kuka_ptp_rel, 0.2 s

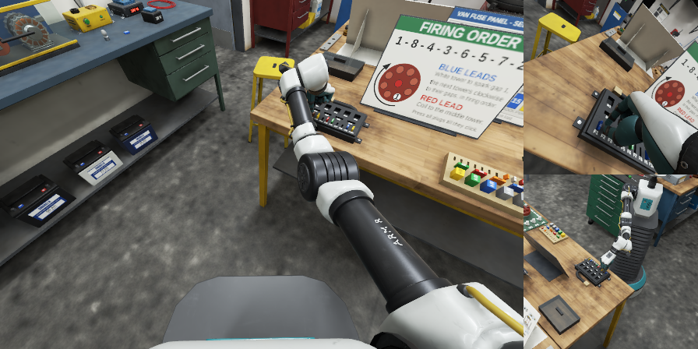R joints 66 -9 38 -31 -70 43, 742 -199 64, 4 -3 -100, 83 -55 5, 0, tips 14 41 123, 17 53 124, 6 43 71, -10 40 63, -21 40 57. Torso joints 301. Base. Camera 103 -4 530, 59 -1 -81, -1 -100 0

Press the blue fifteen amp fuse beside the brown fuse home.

PTP_REL {A1 0.36, A2 -0.59, A3 -1.28, A4 -0.65, A5 0.53, A6 0.99}
GRIP(0.4)
